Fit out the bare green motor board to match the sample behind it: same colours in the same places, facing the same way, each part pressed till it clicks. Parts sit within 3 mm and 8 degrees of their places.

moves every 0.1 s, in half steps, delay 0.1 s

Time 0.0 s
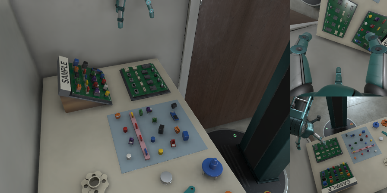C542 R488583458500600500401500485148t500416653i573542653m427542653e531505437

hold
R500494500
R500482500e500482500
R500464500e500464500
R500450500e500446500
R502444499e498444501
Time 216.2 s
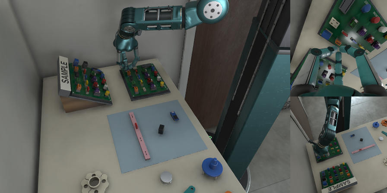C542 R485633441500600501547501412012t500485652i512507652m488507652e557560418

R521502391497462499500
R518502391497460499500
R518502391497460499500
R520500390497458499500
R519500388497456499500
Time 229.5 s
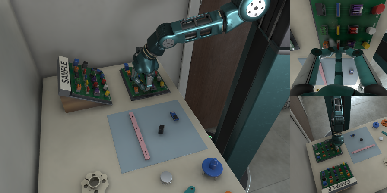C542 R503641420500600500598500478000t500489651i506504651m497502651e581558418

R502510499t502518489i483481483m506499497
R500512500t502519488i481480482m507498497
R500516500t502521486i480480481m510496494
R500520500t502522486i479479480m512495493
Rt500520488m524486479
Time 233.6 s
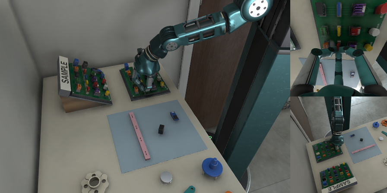C542 R503643420495600500598505478000t500489651i506503650m499501649e583558418

R501496502
Rt500515492i481489487m516491488
Rt500514492i482490488m514492489
hold
hold
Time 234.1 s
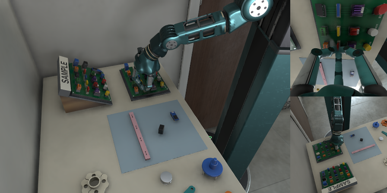C542 R503642420495600499597505478000t500489651i506504650m499501650e583558417

hold
R500498500
R500496500
R500494500
hold
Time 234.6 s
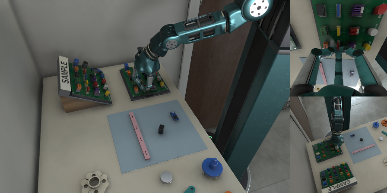C542 R503641420495600499597505478000t500489651i506504650m499501650e584557417

hold
hold
R501502497494500501500
R501504497489498501500
R501506497
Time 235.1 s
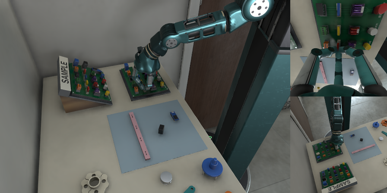C542 R503641419494600495598505479000t500489651i506504650m499501650e584557416

R499510498
R500512500t500516491i480488486m515491488
R500516500t500518490i478487483m518490485
Rt500520488i476485481m520488482
Ri475485480m521488481
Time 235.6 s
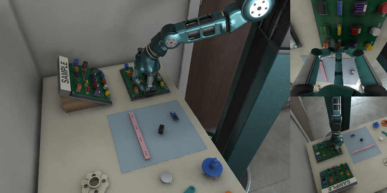C542 R503642419493600494598505479000t500489651i506503650m499501649e583557416

Ri475486481
Rm521488482
R503512501
R503504501
R501494502
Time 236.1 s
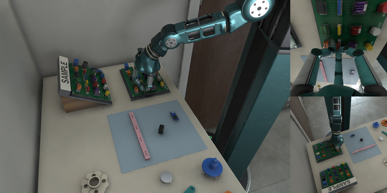C542 R503642419493600494598505479000t500489651i506503650m499500649e584557416

R501490502
R500490500
hold
hold
R500498500
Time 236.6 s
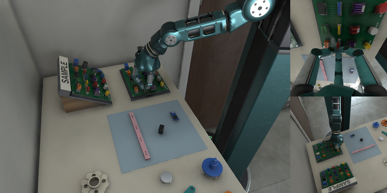C542 R503640419494600494598505479000t500489651i506503650m499500649e584557416

hold
hold
hold
R500504500503502501500
R500508500504502500500
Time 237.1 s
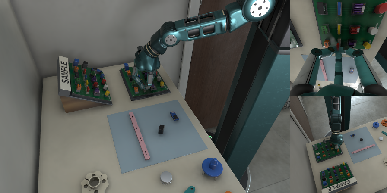C542 R503640419494600495598505478000t500489651i506503650m499500649e584557416

R498512501
R498512501
R498512501
R500512500
R500510500
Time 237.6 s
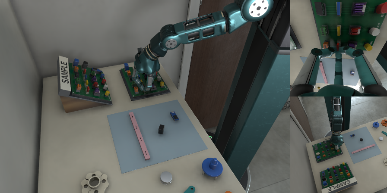C542 R503643419494600496597505478000t500489651i506503650m499500649e583558417

hold
R500508500500500500500
hold
hold
R500512500
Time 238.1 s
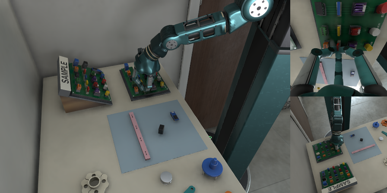C542 R503643419494600497597506478000t500489651i506503650m499501649e583558417

R500514500
R500516500
R500518500
hold
hold
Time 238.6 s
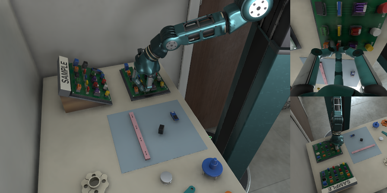C542 R503643419493600497597506478000t500489651i505503650m499500649e583558417

R501508502
R503498501
R500496500
hold
R500498500
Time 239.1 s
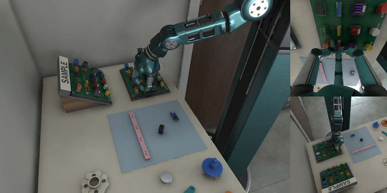C542 R503643420494600497597505478000t500489651i506503650m499500649e583558417

hold
hold
hold
hold
R500500500
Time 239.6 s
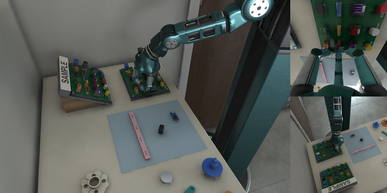C542 R503642420494600497597505478000t500489651i506503650m499500649e583557417

R500496500
R499494498
hold
R500498500
hold
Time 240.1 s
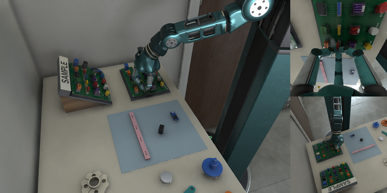C542 R503641419494600497597505478000t500489651i506503650m499500649e584557417

hold
hold
R500498500
R498494501501502497500
R498494501501506497500
R498496501499510498500
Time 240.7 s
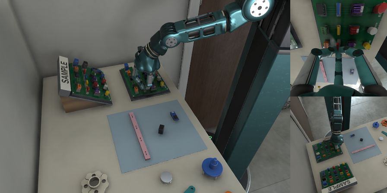C542 R503640420495600497597504476000t500489651i506503650m499500649e584557417

R501500502
hold
hold
hold
R500494500
R500486500501500497500
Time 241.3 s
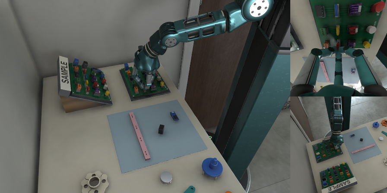C542 R503640420495600496596504473000t500489651i506503650m499500649e584557417

R500484500
R497488499
R500494500
R500496500
hold
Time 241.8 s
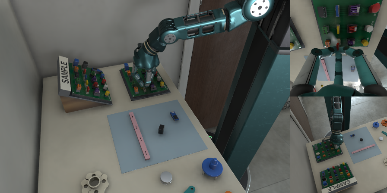C542 R503637420496600497596503473000t500489651i506503650m499500649e584557417

hold
R498500501
R494500501 B498500500
R487500501 B495500500
R482500501 B491500500
R479500500 B488500500
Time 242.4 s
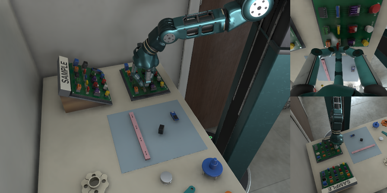C542 R502637420496600497596503473000t500489651i506503650m499500649e584558417

R478500501 B486500500
R476500502 B487500500
R478500501 B488500500
R478500501 B490500500
R487500501 B493500500
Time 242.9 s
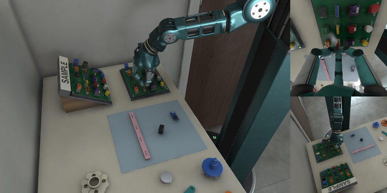C542 R503637420496600497596503473000t500489651i506503650m499500649e585559417

hold
hold
hold
R503508501501500513500
R506514499500500525500
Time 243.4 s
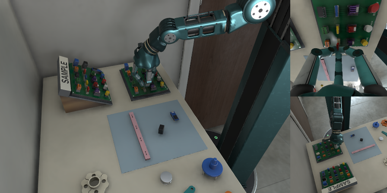C542 R503637420495600497596504473000t500489651i506503650m499500649e586559416

R509514500501500522500
R503510498
R500510500
R497508499
hold
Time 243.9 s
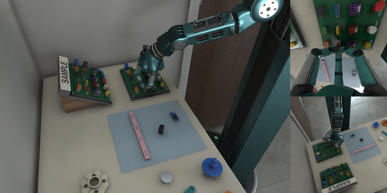C542 R504640420483599497595515473000t500489651i506503650m499500649e589558417

hold
hold
hold
hold
R500502500
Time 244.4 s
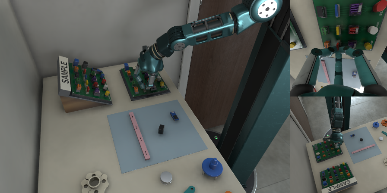C542 R503641420483599497595515473000t500489651i506503650m499500649e589558417

R500504500
hold
hold
hold
R500502500
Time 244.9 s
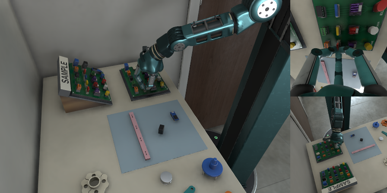C542 R503641420483599497595515473000t500489651i506503650m499500649e589558417

R500504500
R500506500t500521487i476485480
R501506502
hold
hold
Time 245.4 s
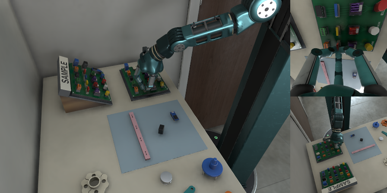C542 R503642420483599497595515473000t500489651i505503650m499500649e589558417

R502506499
R502508499
R502510499
R503512501
hold
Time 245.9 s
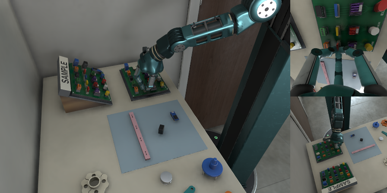C542 R503642420483599498595516473000t500489651i505503650m499500649e589558417

hold
R502504499
R502498499
R502496499
hold
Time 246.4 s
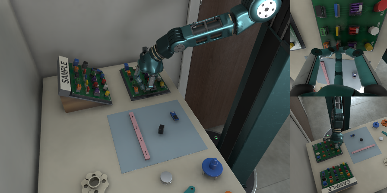C542 R503642420484599498595515473000t500489651i506503650m499500649e589558417

R502498499
R502500499i476485480
Ri476485480
Ri476485480
Ri476485480
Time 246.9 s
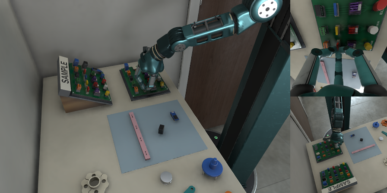C542 R504641420483599497595515473000t500489651i506503650m499500649e589558417

Ri476485480
R500502500i476484480
R500504500
R500506500i476484480
R500510500i475484480
R501512502t500520488i474484479m521488481
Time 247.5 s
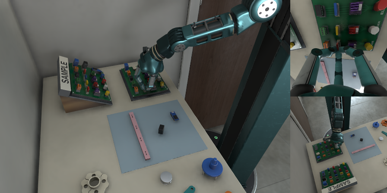C542 R504642419483599498595516473000t500490651i507504651m499500649e589558417

Ri474483478
R500512500i474485479
hold
hold
R503512501
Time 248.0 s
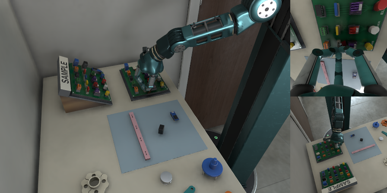C542 R503642419484599498595515473000t500492650i507504651m498501650e589558417

hold
R503504501
R503496501t500515490i477487482m520489484
R503488501t500510494i483490488m513493490
R500478500t500500499i496498496m499500498
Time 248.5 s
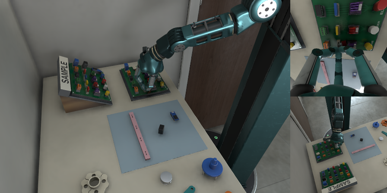C542 R504641420484599498595515473000t500491650i507504651m498501650e590558417

R500470500t500488502i510506501m485509503
R500468500t500493502i507504501m488507503
R500472500t500490502i510506502m486508503
R499478498t500496500m493504501
R500488500t500492500i508505500m492505500
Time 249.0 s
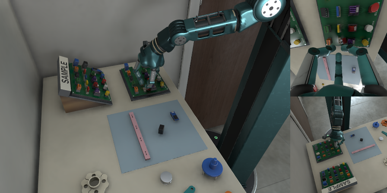C542 R504634420483599497595515473022t500480653i516509653m484509652e592557417

Rt500490500i509505500m491505500
R500498500
hold
Rt500499500
hold
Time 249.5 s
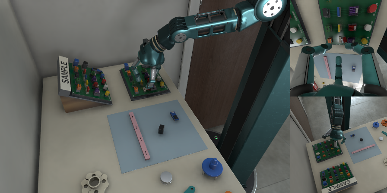C542 R504633419483599497595515473043t500471652i526515653m474515652e593557417

Rt500501500i499500500
hold
Rm501500500
hold
R498500501499504498500t500503500i497498500m502499500
R492502502495520496500t500505500i495497500m504498500
R487502505492540493500t500505500
R488500507490558494500t500505500i496498500m504498500
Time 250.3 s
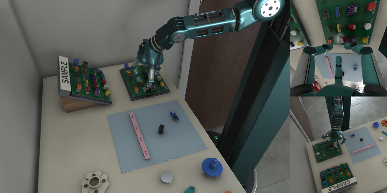C542 R502633420486599496589511455033t500476652i521512653m477513652e590558417

R493498508489568497500m504498500
R502500508487572501500t500506498i492495497m507496498
R508500507485574502500t500501500i499499500m501499500
R510500506485572502500t500499500m500500501
R507500505485570502500m499501501
